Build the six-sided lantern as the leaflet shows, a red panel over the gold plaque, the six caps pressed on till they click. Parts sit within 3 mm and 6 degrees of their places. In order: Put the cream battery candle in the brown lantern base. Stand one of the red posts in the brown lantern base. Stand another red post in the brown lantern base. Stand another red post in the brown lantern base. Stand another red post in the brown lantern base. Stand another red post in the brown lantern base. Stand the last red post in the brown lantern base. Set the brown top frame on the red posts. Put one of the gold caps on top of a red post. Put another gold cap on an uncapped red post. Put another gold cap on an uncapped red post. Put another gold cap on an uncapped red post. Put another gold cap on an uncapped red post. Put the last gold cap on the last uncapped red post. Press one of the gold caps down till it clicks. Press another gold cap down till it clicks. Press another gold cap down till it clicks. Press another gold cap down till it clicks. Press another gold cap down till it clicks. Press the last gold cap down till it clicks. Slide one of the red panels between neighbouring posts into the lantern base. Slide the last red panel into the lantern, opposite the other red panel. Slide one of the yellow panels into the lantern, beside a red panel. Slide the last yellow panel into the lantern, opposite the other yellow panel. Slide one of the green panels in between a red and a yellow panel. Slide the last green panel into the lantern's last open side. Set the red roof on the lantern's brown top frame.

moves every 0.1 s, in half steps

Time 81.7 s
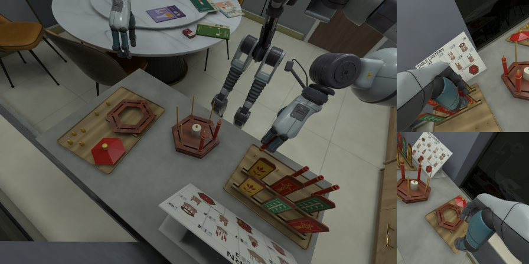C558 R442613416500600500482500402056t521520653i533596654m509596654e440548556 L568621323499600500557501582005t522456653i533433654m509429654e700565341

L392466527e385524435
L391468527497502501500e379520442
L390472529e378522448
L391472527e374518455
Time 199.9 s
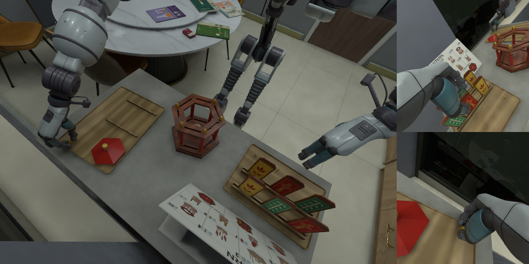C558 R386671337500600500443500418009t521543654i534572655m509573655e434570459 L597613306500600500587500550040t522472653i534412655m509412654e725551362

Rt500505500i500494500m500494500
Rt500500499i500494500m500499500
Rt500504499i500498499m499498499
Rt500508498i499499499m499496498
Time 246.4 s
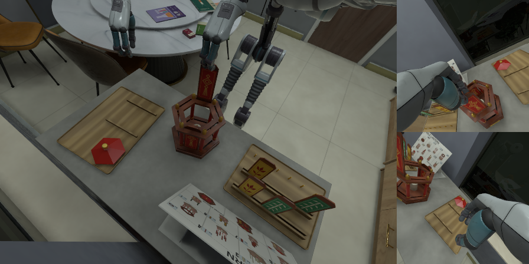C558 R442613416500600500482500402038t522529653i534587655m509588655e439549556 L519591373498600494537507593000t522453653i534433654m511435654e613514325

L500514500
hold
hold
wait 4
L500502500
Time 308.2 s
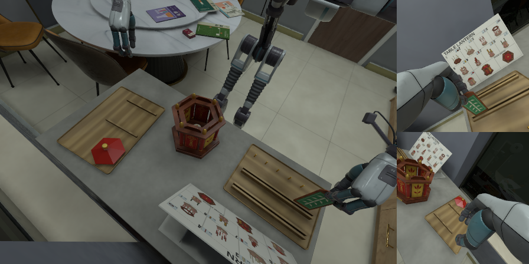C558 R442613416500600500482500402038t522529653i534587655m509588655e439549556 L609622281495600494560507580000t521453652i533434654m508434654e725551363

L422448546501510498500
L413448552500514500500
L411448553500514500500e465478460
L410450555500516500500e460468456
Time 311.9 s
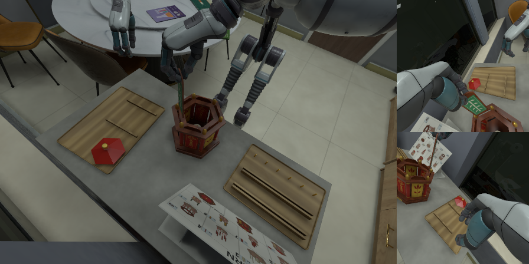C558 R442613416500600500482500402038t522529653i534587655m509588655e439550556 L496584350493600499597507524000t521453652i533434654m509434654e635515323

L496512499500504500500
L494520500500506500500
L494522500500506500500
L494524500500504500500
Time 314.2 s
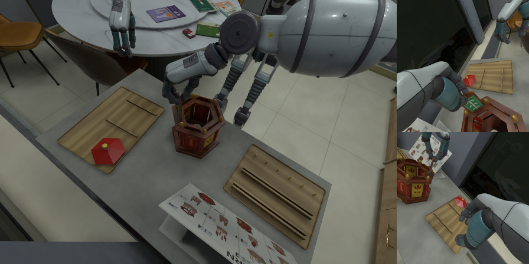C558 R442613415500600500482500402038t522529653i534587655m509588655e439549556 L495607349491600500598509519000t521453652i533434654m509434654e633530320

L500576500e492548493
L501556498e498536495
L502538501e497524497
L500516500
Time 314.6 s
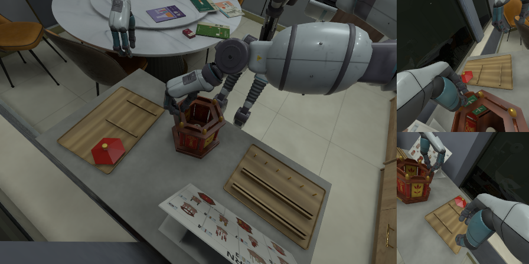C558 R442613415500600500482500402038t522529653i534587655m509588655e439549556 L495621349491600500598509519000t521453652i533434654m509434654e632537319

hold
hold
hold
hold
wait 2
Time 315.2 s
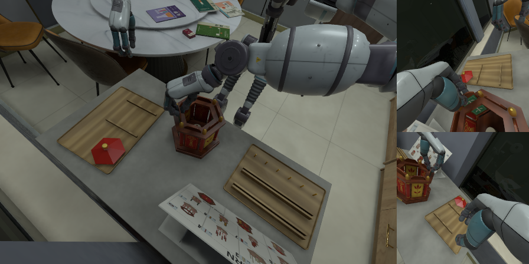C558 R442613415500600500482500402038t522529653i534587655m509588655e439549556 L495622349491600500598509519000t521453652i533434654m509434654e631538319

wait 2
L499508502
L501518503
L502524501
L500522500
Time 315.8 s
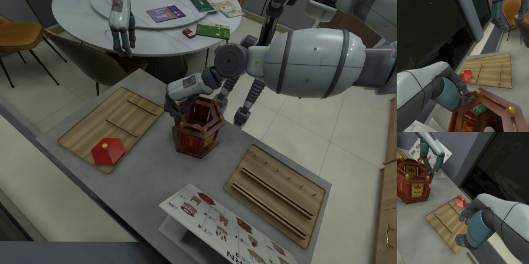C558 R442613416500600500482500402038t522529653i534587655m509588655e439549556 L495625350491600500598509519000t521453652i533434654m509434654e631540319

L500520500
L500518500
L500514500
L500512500
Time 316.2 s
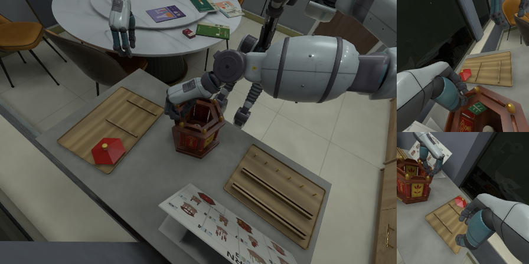C558 R442613416500600500482500402038t522529653i534587655m509588655e439549556 L495628350491600500598509519000t521453652i533434654m509434654e631542318

hold
hold
hold
hold
hold
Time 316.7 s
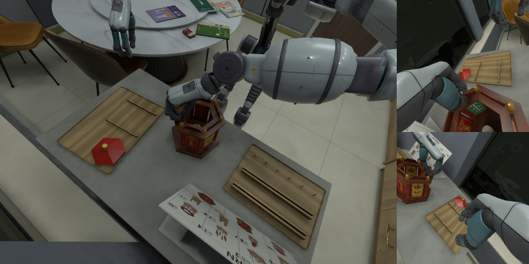C558 R442613416500600500482500402038t522529653i534587655m509588655e439549556 L495629350491600500598509519000t521453652i533434654m509434654e631543318

R497502490 Lt501488496i499506498m499506497
R495504477 L500498500t499500500i500501500m500501500
R492508457 Lt500501500i500499500m500499500
R488516438
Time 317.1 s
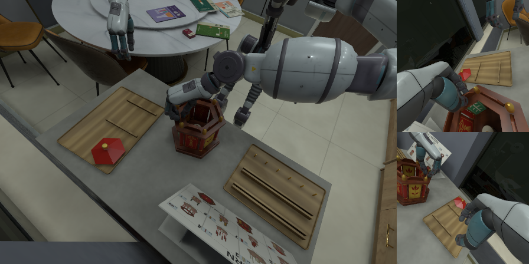C558 R441614410501600500482500402038t522529653i534587655m509588655e437549551 L495629350491600500598509519002t521455653i533432654m509433655e631543318

R483526417 Lt500500499i500499500m500499500
R481534406e462484399 Li500499500m500499500
R479538399499500502500 Lt500504500i500494500m500495500e500494500
R479538399 Lt500510501i500489500m500487500
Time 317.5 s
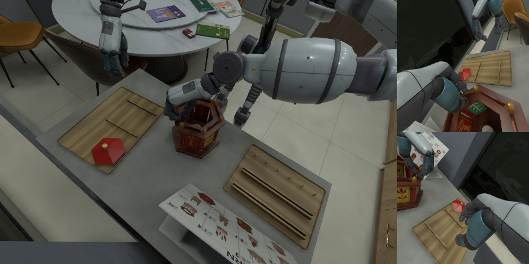C558 R437621391501600501482501402038t522529653i534587655m509588655e430546532 L495629350491600500598509519007t521457652i533429654m509430655e631543318

R479540399 Lm500489500
R480546402 L500500500t500505501
R481546400 L500492500
R481546400 L500480500t500499500
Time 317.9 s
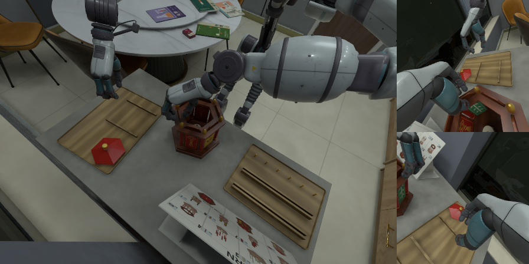C558 R434630371501600501482501402038t522529653i534587655m509588655e426547510 L495628350491600500598509519023t521464653i533421654m509421655e631542318

R480548402e495512394 L507466498
R479548403e500512398 L517454493
R479548403e505518398 L540454483500498500500
R481550404e509526397 L563462474500496500500
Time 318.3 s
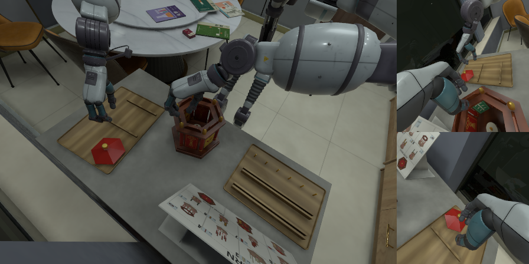C558 R430640352501600501482501402038t522529653i534587655m509588655e426549489 L500620347491600500598509520023t521464653i533421654m509421655e636537319

R481554404499500504500e513530398 L585470465501494498500
R482552407e518532402 L596470458503492499500
R484550420e520532414 L603476456503490497500
R485542435497500501500e519528428 L605480457501490496500
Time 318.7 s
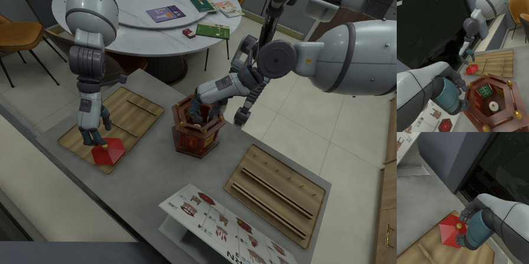C558 R427651334500600501482501402038t522529653i534587655m509588655e429556469 L520614339491600500596508525023t521464653i533421654m509421655e656534322

R490532456 L605482457502488494500
R494524475 L605486457502488494500e607500534
R495510490 L603486456502488494500e607502538
R497502497 L603488456499488496500e602510543
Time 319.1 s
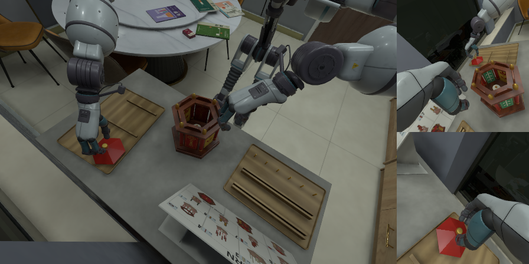C558 R426655329500600500482500402038t522529653i534587655m509588655e431559462 L540611330494600500594506533023t521464653i533421654m509421655e678534329

L603488454499488496500e602516547
L605492455502488494500e594516551
L605496455502486494500e591522554
L603494454501488496500e590522558
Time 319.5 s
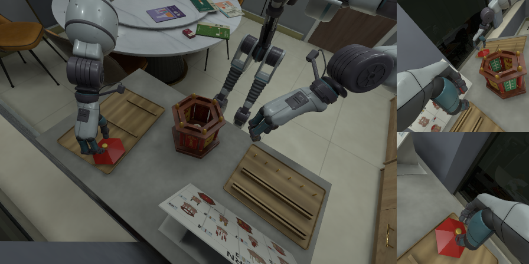C558 R425654329500600500482500402038t522529653i534587655m509588655e432559462 L561609321496600499591504542023t521464653i533421654m509421655e699538339

L605500455501488496500
L603500454501490496500
L602500454499490496500
L601508455499492496500
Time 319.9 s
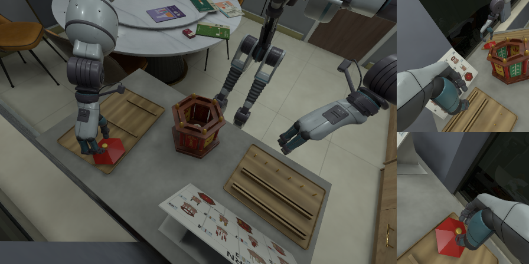C558 R425655329500600500482500402038t522529653i534587655m509588655e431559462 L582610312499600500588501548023t521464653i533421654m509421655e715545352

L591512460501494496500
L575516467
L550516478
L530514487
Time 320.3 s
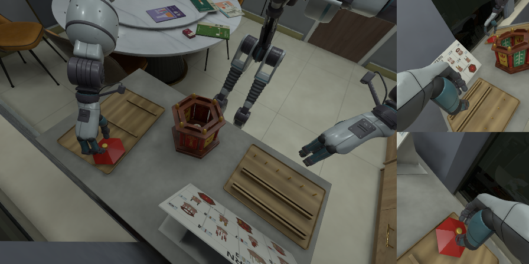C558 R426655329500600500482500402038t522529653i534587655m509588655e431559462 L596613307500600500587500549023t521464653i533421654m509421655e724551362

L512508496
hold
hold
hold
R500506500t500503500i500496500m500496500
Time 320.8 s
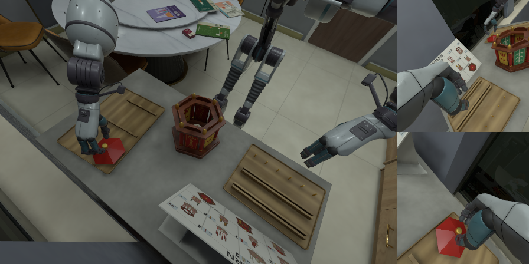C558 R425655329500600500482500402038t522529653i534587655m509588655e431559462 L597613306500600500587500549023t521464653i533421654m509421655e725552363

R499514502t500504500i500495500m500495500
R499526502m500495500
R499530502t500504501m500497500
R500528500t500502500i500498500
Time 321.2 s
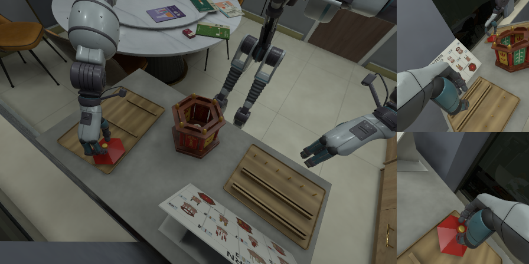C558 R425660330500600500482500402028t522533653i534582655m509582655e432562462 L597613306500600500587500549023t521464653i533421654m509421655e725552363

R500520500t499499500i500499500
R500510500t499501500m500499500
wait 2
R500500500
hold
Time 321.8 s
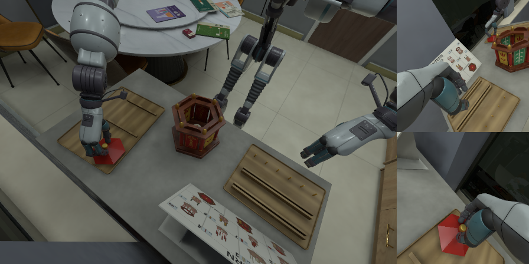C558 R425662330500600500482500402026t521535653i534581655m509581655e432563461 L597613306500600500587500549023t521464653i533421654m509421655e725552363

Rt500504500i500496500m500496500
Rt500505500i500495500m500495500
Rt500505500i500495500m500495500
Rt500505500i500495500m500495500
